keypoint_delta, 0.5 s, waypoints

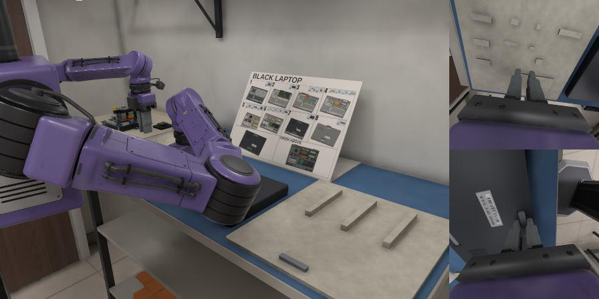R -101 398 810, 0 100 0, -72 0 -70, 15. L -280 329 1123, 0 100 0, 69 1 -72, 16. Base. Camera 445, -2 35 94, 100 4 0

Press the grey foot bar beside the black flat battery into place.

R500495501 L500500500 B500500500
